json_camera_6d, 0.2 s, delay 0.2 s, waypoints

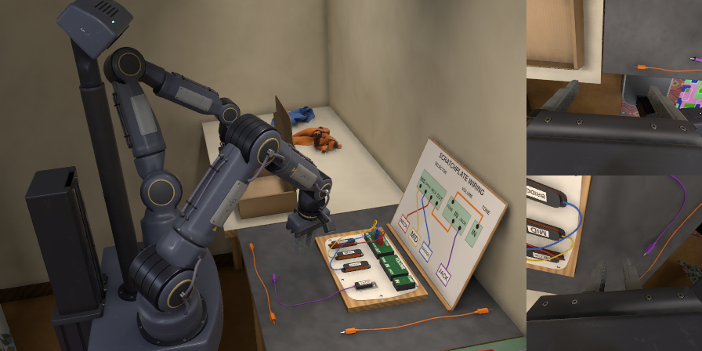R 113 192 1573, -7 77 63, -82 32 -48, 25. L -71 11 1746, 16 88 45, 16 42 -89, 110. Base. Camera 975, -8 -89 -44
{"right": {"position": [0.113, 0.192, 1.573], "rotation": [0.575, 0.548, -0.608, -0.815, 0.318, -0.484], "gripper": 0.025}, "left": {"position": [-0.071, 0.011, 1.746], "rotation": [0.974, -0.215, 0.076, 0.163, 0.425, -0.891], "gripper": 0.110}, "base": [0.000, 0.000, 0.000]}

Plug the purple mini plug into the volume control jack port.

{"right": {"position": [0.086, 0.215, 1.558], "rotation": [0.408, 0.727, -0.552, -0.907, 0.252, -0.338], "gripper": 0.025}, "left": {"position": [-0.071, 0.011, 1.746], "rotation": [0.974, -0.215, 0.076, 0.163, 0.426, -0.890], "gripper": 0.110}, "base": [0.000, 0.000, 0.000]}
